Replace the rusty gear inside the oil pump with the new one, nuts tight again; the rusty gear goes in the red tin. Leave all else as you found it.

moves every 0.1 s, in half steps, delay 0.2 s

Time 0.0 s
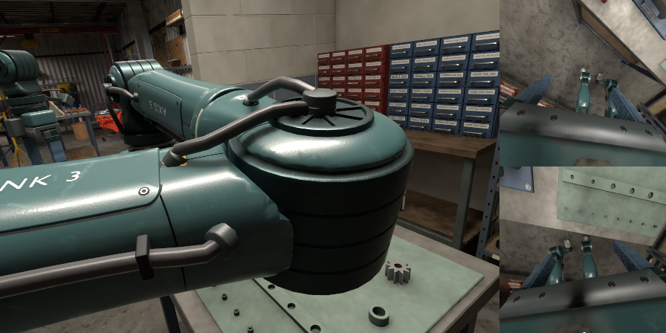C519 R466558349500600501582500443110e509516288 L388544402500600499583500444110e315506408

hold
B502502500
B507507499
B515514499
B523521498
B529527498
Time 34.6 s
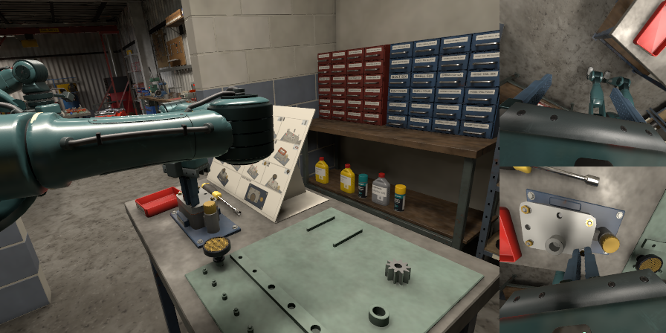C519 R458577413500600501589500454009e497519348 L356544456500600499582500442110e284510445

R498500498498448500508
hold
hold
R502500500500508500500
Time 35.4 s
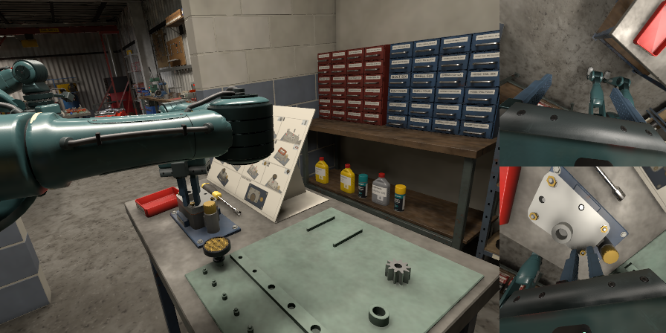C519 R458577413500600501598500481017e497519348 L356544456500600499582500442110e284510445

R500500500500624500500
R500500500500624500500
R500500500500624500500
R500500500500624500500
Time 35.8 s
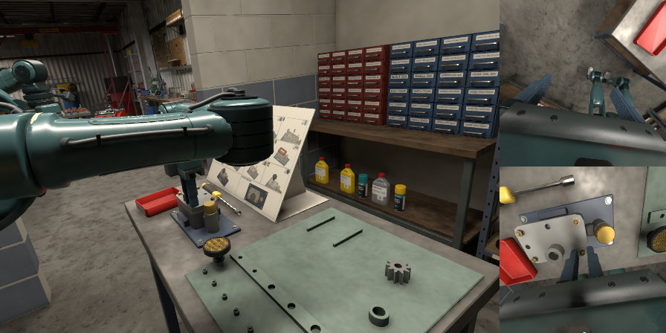C519 R458577413500600501547500412017e497520348 L356544456500600499582500442110e284510445

R500500500502624500500
R500500500502624500500
R500500500500622500500e500502500
R500500500500624500500
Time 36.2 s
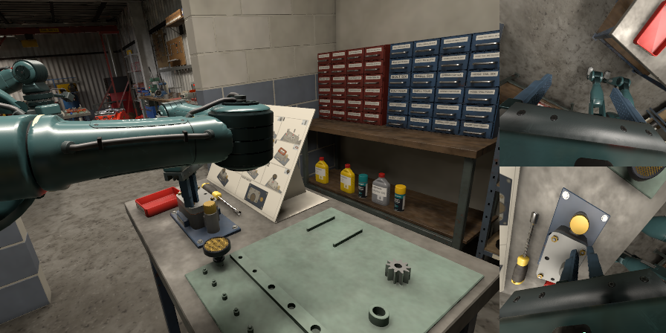C519 R458577413500600501460501408017e497522348 L356544456500600499582500442110e284510445

R500500500500624500500
R500500500500624500500
R500500500500624500500
R500500500502624500500
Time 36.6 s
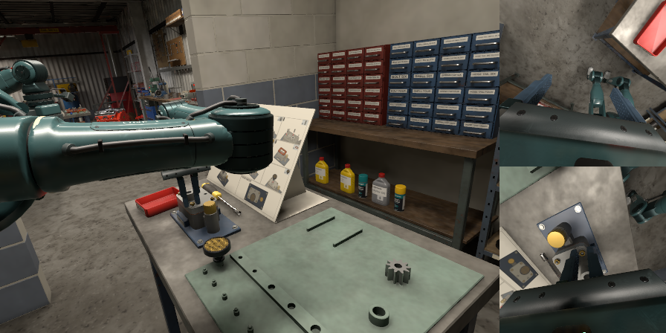C519 R458577413500600500403500474017e497523348 L356544456500600499582500442110e284510445

R500500500502622500500
R500500500500624500500e500502500
R500500500500624500500
R500500500500624500500
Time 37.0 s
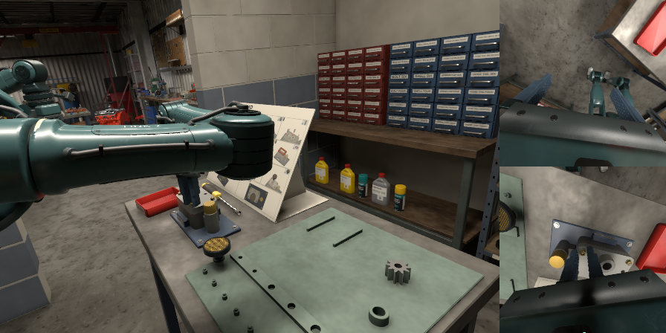C519 R458577413500600501419499559017e497525348 L356544456500600499582500442110e284510445

R500500500500624500500
R500500500500620500500
R500500500500608500500
R500500500500588500500
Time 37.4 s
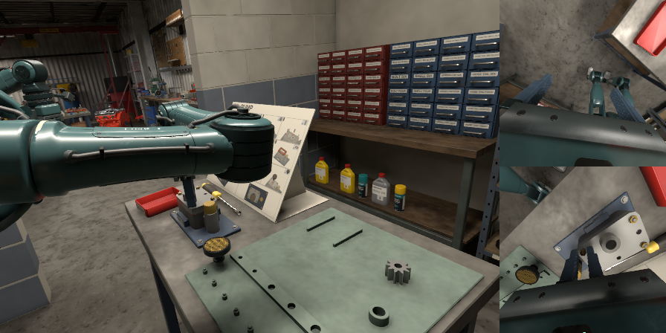C519 R458577413500600501496499600017e497526348 L356544456500600499582500442110e284510445

R500500500500552500500
hold
hold
hold
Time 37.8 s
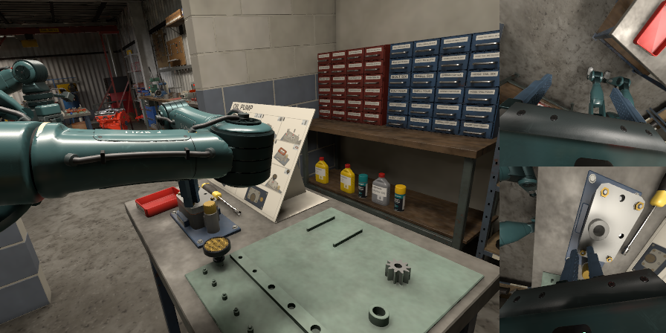C519 R458577413500600501547499588017e496527348 L356544456500600499582500442110e284510445

R500500500500500500483
hold
hold
hold
R498500500500472500500
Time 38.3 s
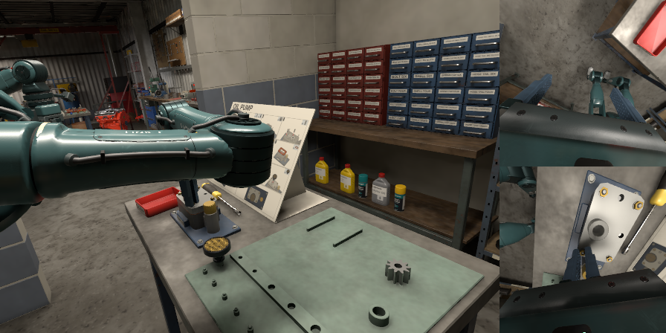C519 R458577413500600501547499588009e496527348 L356544456500600499582500442110e284510445

R498500500500424500500
R498500500500390500500
R500500500500378500500e502486500
R500500500500376500500
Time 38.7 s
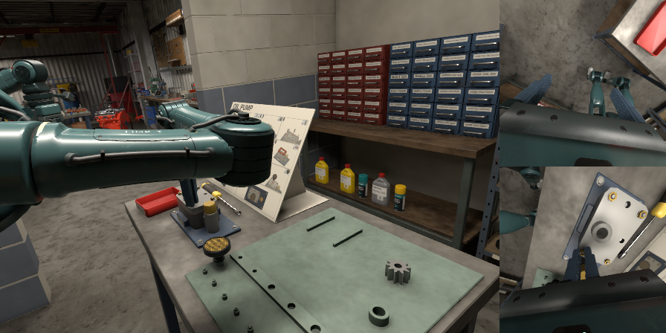C519 R458577413500600501524499597009e496527348 L356544456500600499582500442110e284510445

R500500500500376500500
R500500500500376500500
R500500500500376500500
R498500500498376500500
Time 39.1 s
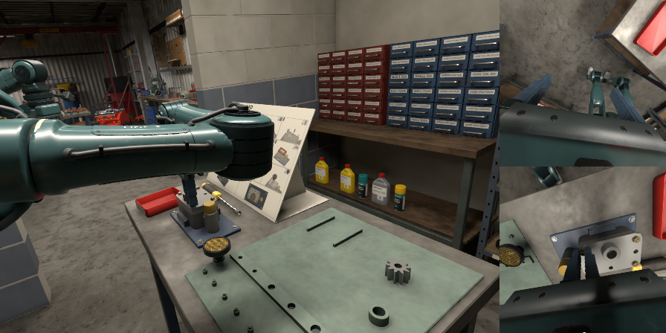C519 R458577413500600501440499580009e497525348 L356544456500600499582500442110e284510445

R498500500498376500500
R498500500500378500500
R498500500500376500500e504488496
R498500500500376500500
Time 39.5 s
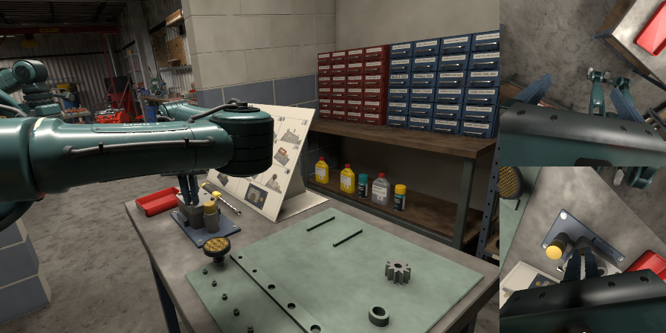C519 R458577413500600500400500503009e497523348 L356544456500600499582500442110e284510445

R498500500500376500500
R498500500500376500500
R498500500500376500500
R498500500500376500500
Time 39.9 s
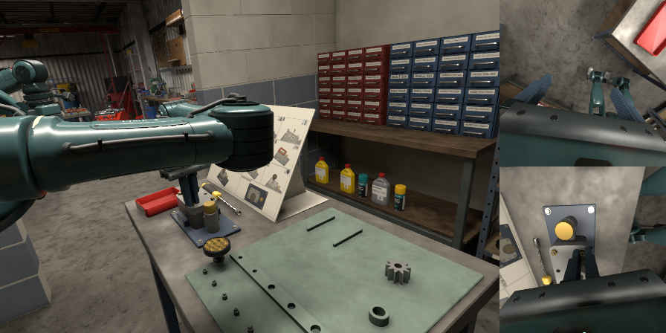C519 R458577413500600501435501424009e497522348 L356544456500600499582500442110e284510445

R498500500498376500500
R498500500498376500500
R498500500500376500500e500486502
R498500500500384500500
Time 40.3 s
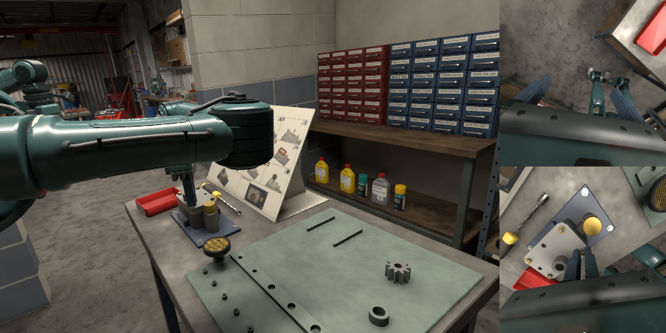C519 R458577413500600501519501402009e497521348 L356544456500600499582500442110e284510445

R498500500500400500500
R500500500500420500500
R500500500500436500500
R500498500498456500500
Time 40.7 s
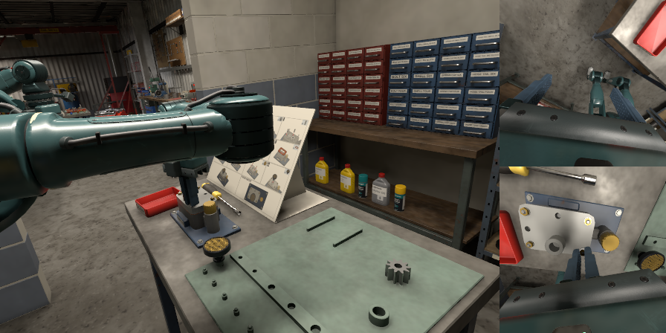C519 R458577413500600501585500447009e497519348 L356544456500600499582500442110e284510445

R500494500498478500500
R500492500500494500500
hold
hold
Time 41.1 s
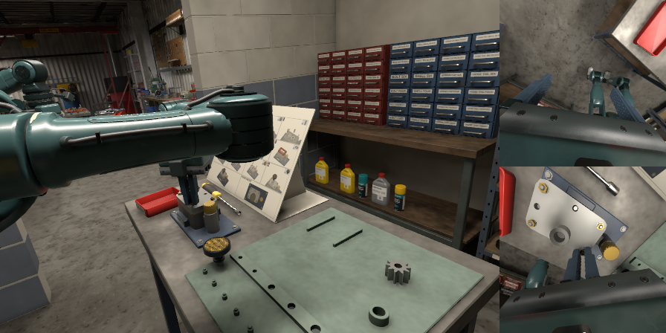C519 R458576413500600500598500478009e497519348 L356544456500600499582500442110e284510445

hold
R500492500500518500500
R504482496500538500500
R518474488500568500500
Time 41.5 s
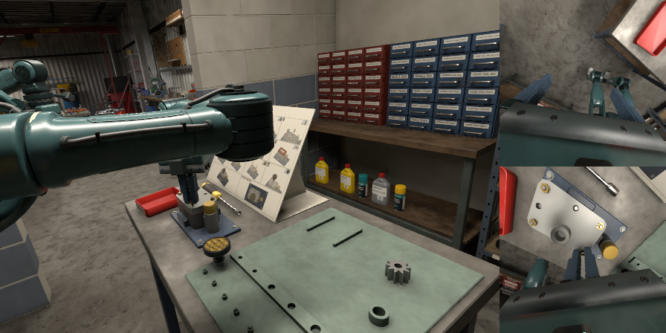C519 R458575413500600501597500477009e497518348 L356544456500600499582500442110e284510445

R537476475500594500500
R559486461500608502500
R573498450500614502500
R581512446500616500500
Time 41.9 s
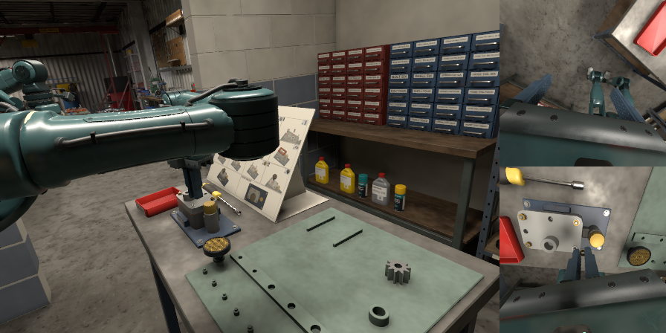C519 R463571410500600501571501430009e499517344 L356544456500600499582500442110e284510445

R579524448498616500500
R573538450498616500500e508510430
R571550454500616500500e505508436
R567558456500612500500
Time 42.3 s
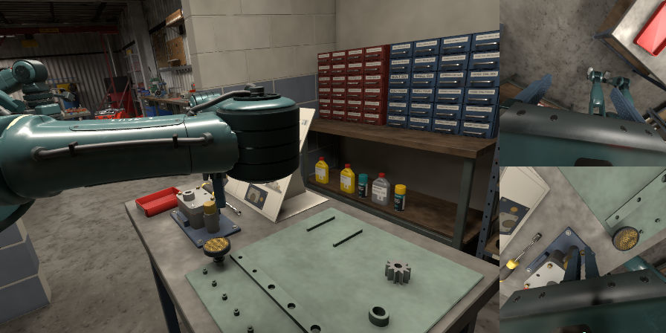C519 R480574399499600501495500400009e503518328 L356544456500600499582500442110e284510445

R561560461500606500500
R547558469500582500500
R532552479500554500500
R516540490500526498500
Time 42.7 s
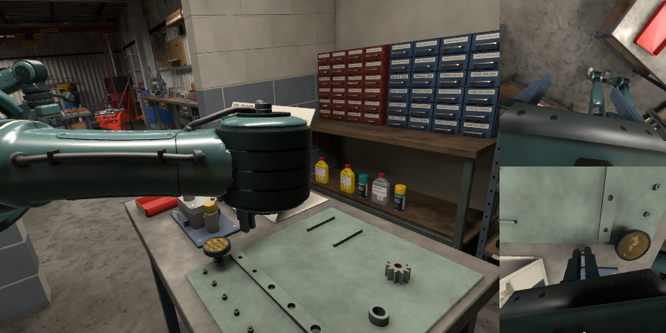C519 R494586390499600501426500433009e503521316 L356544456500600499582500442110e284510445

R504530498
R500520500
R500510500500500500500
R500506500
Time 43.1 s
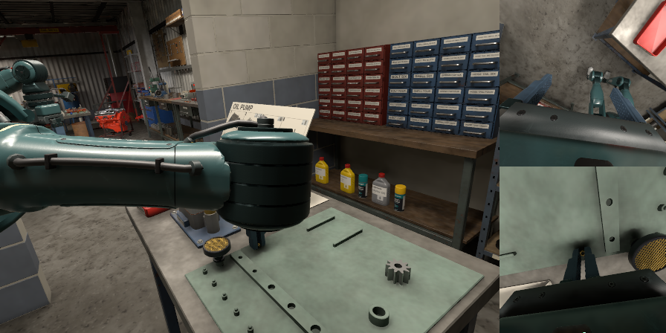C519 R496594388500600501415500447009e503524314 L356544456500600499582500442110e284510445

hold
hold
R500506500500500500511
hold
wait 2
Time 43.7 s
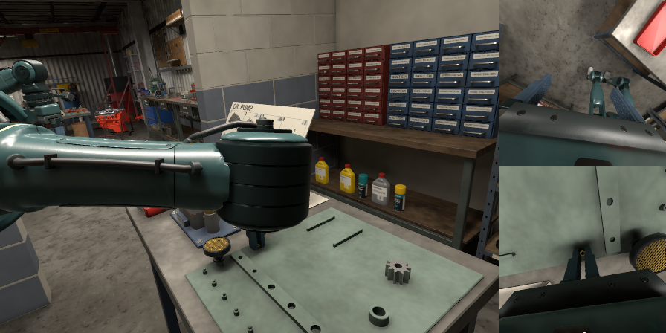C519 R496594388500600501415501447010e503524314 L356544456500600499582500442110e284510445

R496498498500500502500
R496490500500502502500
R492472510500516500500
R483452524500538500503
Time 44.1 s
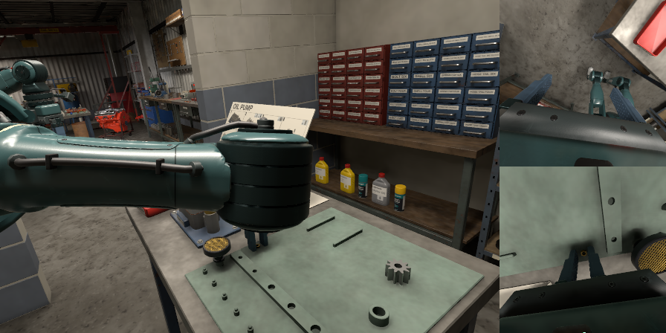C519 R497594388500600501415500447020e503524314 L356544456500600499582500442110e284510445

R469440541500566500500
R457438557500590500500
R450438567500606500500e498482574
R448438571498614502500
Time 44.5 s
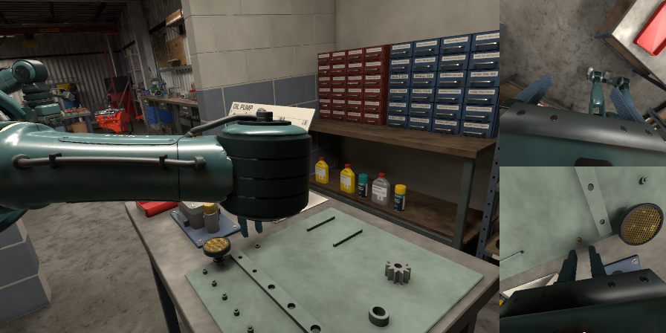C519 R493586393500600501404500471023e503523318 L356544456500600499582500442110e284510445

R446448573500616502500
R442464577500616500500
R440478581500614500500
R438488583500614500500
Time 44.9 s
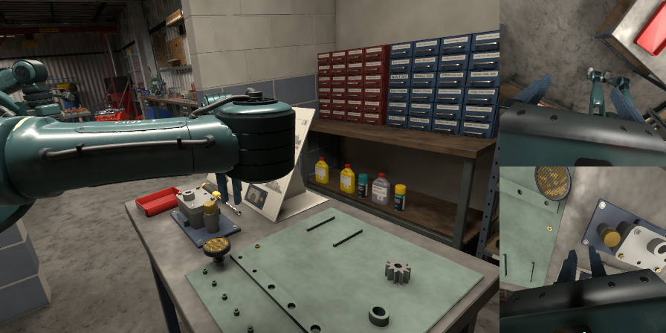C519 R482573408500600501413499548023e502519334 L356544456500600499582500442110e285510445

R436494586500614500500
R436496586500614500500
R440498579500606500500
R450504569502592500500
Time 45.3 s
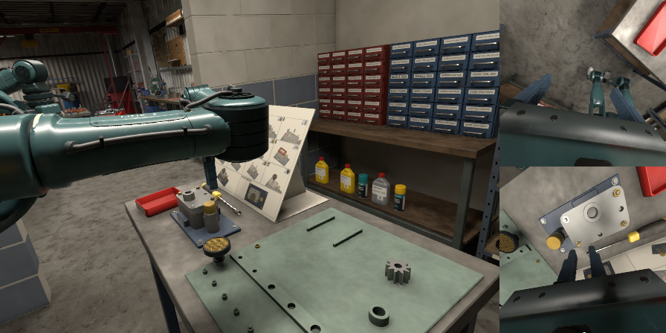C519 R469570425500600500476500597023e495519354 L356544456500600499582500442110e285510445

R465510549502566500500
R481514526502538500500
R492512510
R498506502500504500500
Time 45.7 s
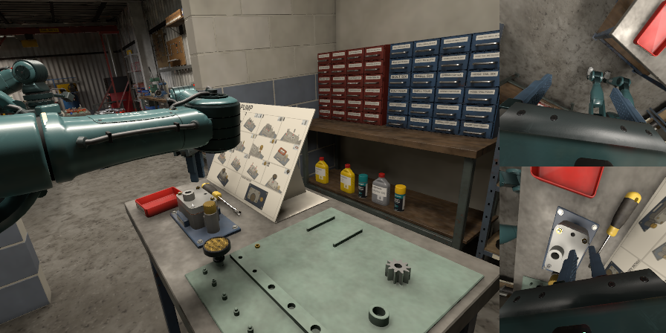C519 R458571439500600500541500591023e485520368 L356544456500600499582500442110e285510445

R500502500
hold
hold
R500506500500500500495
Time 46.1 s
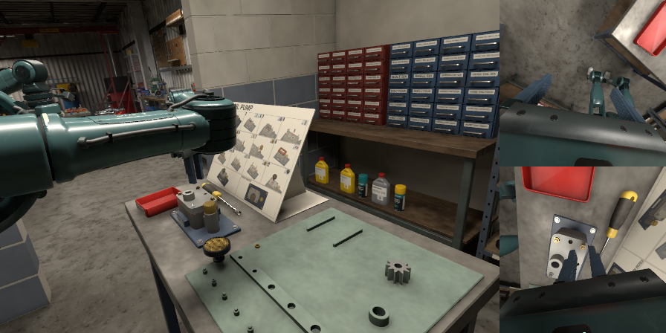C519 R457572440500600501547500588023e484521370 L356544456500600499582500442110e285510445

R500512502
R500520502
R500524502
R500520500
R500510500
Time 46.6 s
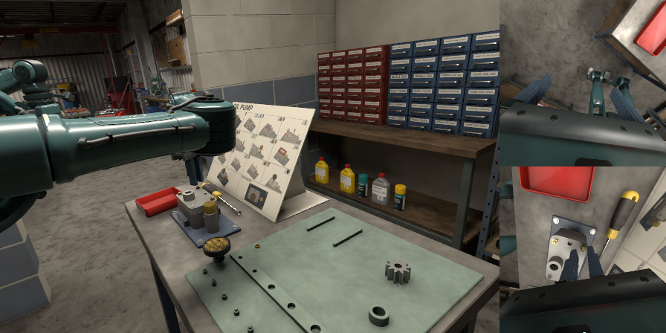C519 R457575441500600500547500588018e483522370 L356544456500600499582500442110e285510445

R500504500
hold
hold
hold
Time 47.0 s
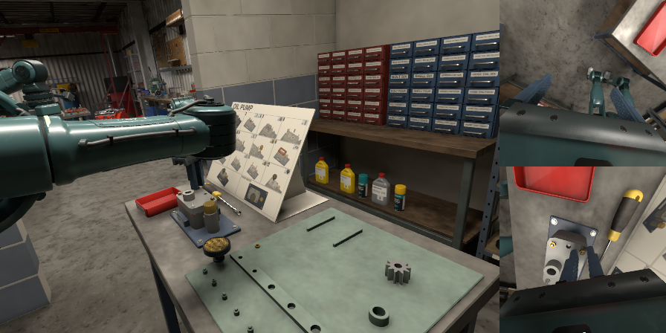C519 R457577441500600501547500588018e483523370 L356544456500600499582500442110e285510445

R500500500500500500482
hold
hold
hold
R500500500500474500500
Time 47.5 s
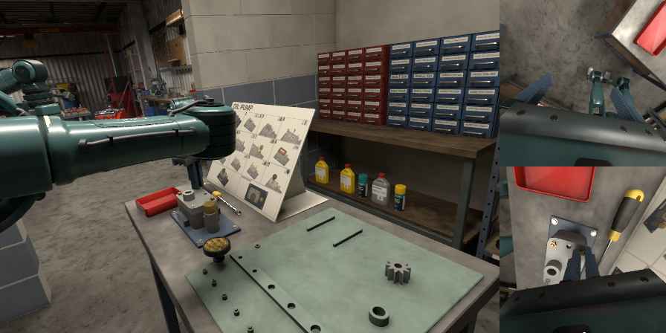C519 R457577441500600500547500588009e483523370 L356544456500600499582500442110e285510445

R500500500500426500500
R500500500500390500500
R500500500500378500500
R500500500500376500500
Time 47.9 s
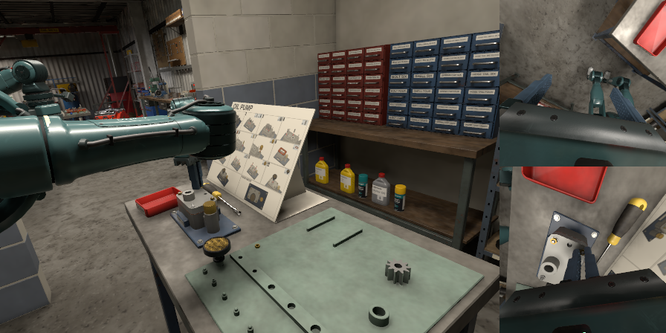C519 R457577441500600500525500597009e483523370 L356544456500600499582500442110e285510445

R500500500500376500500
R500500500500376500500
R500500500500376500500
R500500500500376500500
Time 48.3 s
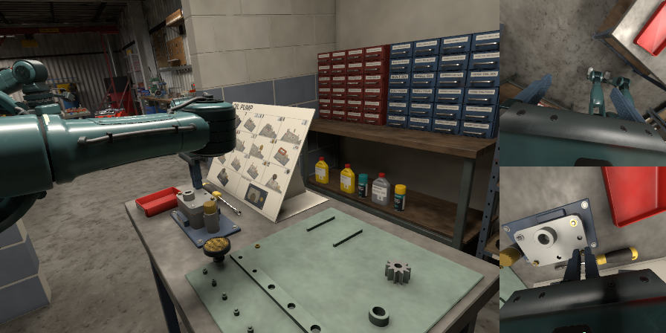C519 R457577441500600500441500580009e483522370 L356544456500600499582500442110e285510445

R500500500500376500500
R500500500500376500500
R500500500500376500500
R502500500500376500500
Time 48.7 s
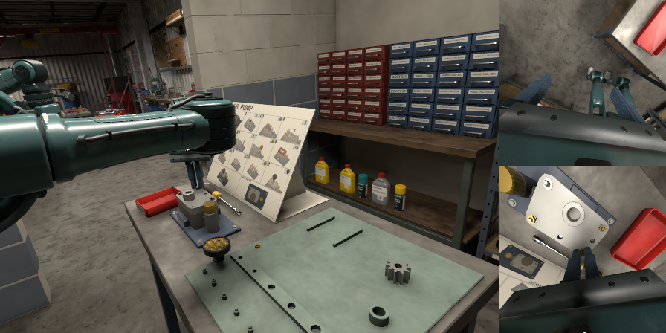C519 R457577441500600500400500504009e483521370 L356544456500600499582500442110e285510445

R502500500500376500500
R502500500500376500500
R502500500502376500500
R502500500500376500500 L500500500
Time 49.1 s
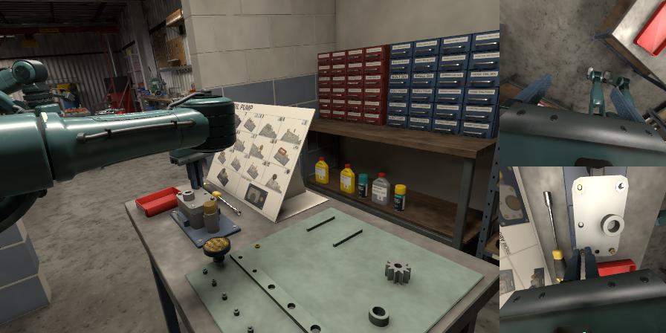C519 R457577441500600500435500424009e483520370 L356544456500600499582500442110e285510445

R502500500500376498500
R502500500500376498500
R502500500500376500500
R502500502500376500500
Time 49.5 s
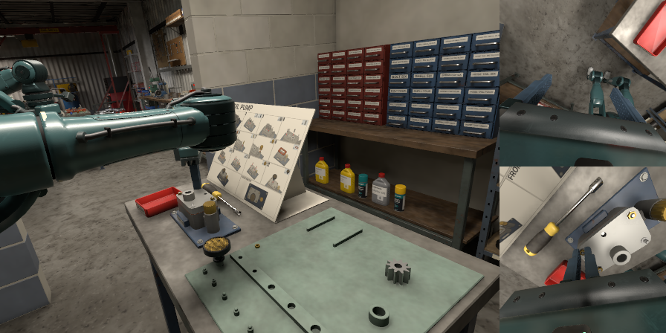C519 R457577441500600501519501402009e484520370 L356544456500600499582500442110e284510445

R502500502500376500500
R502500502500384498500
R502500502502400498500
R502500502502430500510
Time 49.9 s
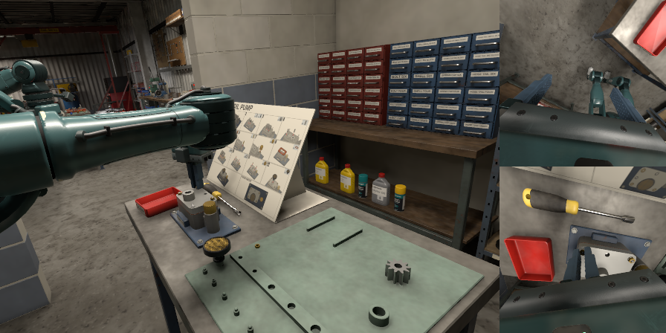C519 R457577441499600500589501454009e484519370 L356544456500600499582500442110e284510445

R502500502500466500508
hold
hold
R498500500500528500500e500492500
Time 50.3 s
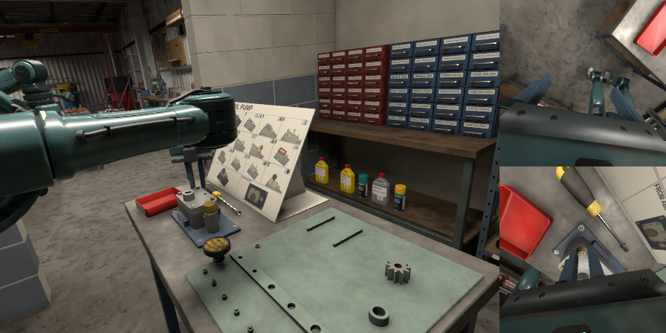C519 R457577441499600501600501504017e484519370 L356544456500600499582500442110e284510445

R498500500500576500500
R500500500500610500500
R500500500500622500500
R500500500500624500500
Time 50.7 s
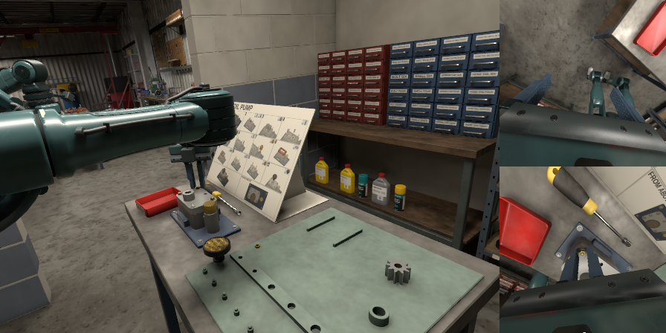C519 R457577441500600500598500480017e483518370 L356544456500600499582500442110e284510445

R500500500500624500500
R500500500500624500500
R500500500500624500500
R500500500500624500500
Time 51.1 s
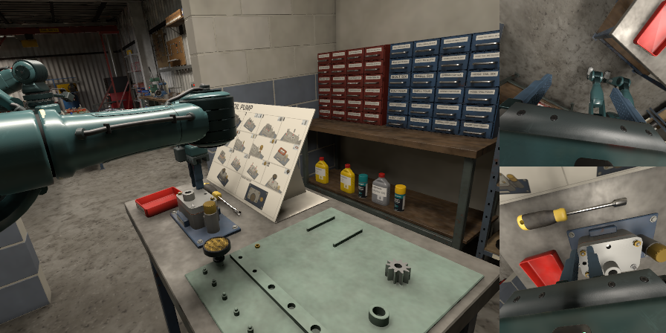C519 R457577441500600500546500411017e483518370 L356544456500600499582500442110e284510445

R500500500500624500500
R500500500500624500500
R500500500500624500500
R500500500502624500500
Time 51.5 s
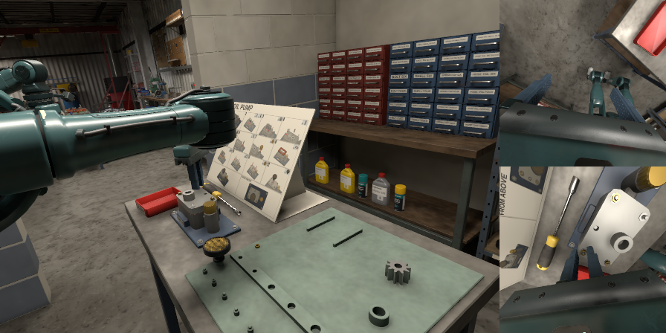C519 R457577441500600500459500409017e483519370 L356544456500600499582500442110e284510445

R500500500502624500500
R500500500500624500500
R500500500500624500500
R498500500500622500500
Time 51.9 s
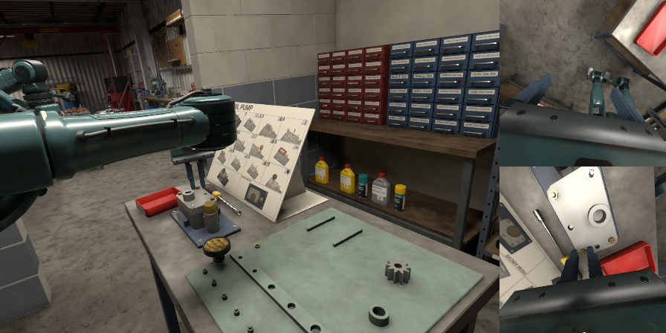C519 R457577441500600501403500475017e484520370 L356544456500600499582500442110e284510445

R500500500500622500500
R500500500500624502500
R500500500500624502500
R500500498500624500500
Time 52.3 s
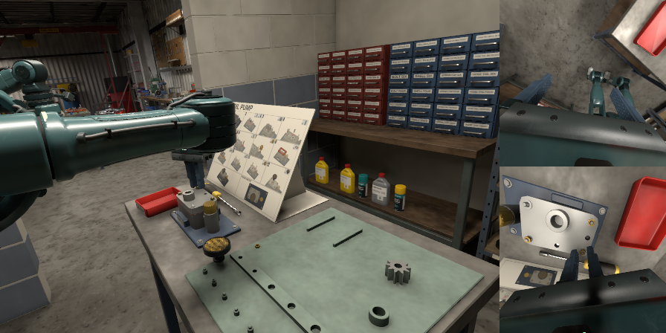C519 R457577441500600501420500560017e483520370 L356544456500600499582500442110e284510445

R500500500500624500500
R500500500500614500500
R500500500500600500500
R500500500500570500500
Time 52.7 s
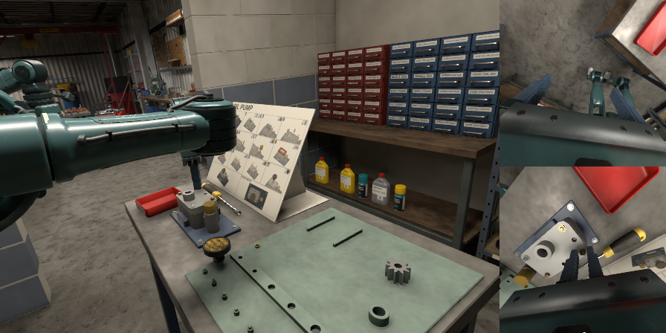C519 R457577441500600501497499600017e484522370 L356544456500600499582500442110e284510445

R500500500500534500500
hold
hold
R500500500500498500483
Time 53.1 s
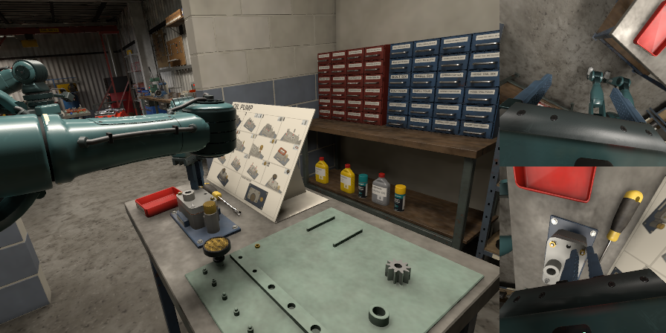C519 R457577441500600501547499588017e483522370 L356544456500600499582500442110e284510445

hold
hold
hold
R500500502500492500500
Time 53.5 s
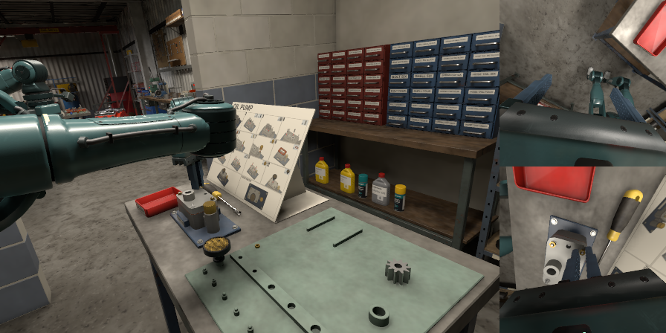C519 R457577441500600501547499589010e483522370 L356544456500600499582500442110e284510445

R500500502500452500500
R500500502500406500500
R500500500500380500500
R500500500500376500500
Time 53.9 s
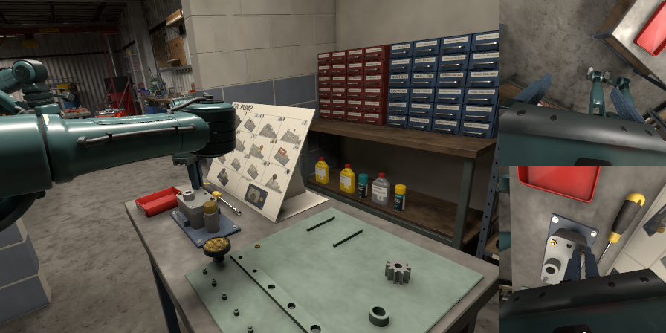C519 R457577441500600501534499594009e483522370 L356544456500600499582500442110e284510445

R500500500500376500500
R500500500500376500500
R500500500500376500500
R500500500500378500500
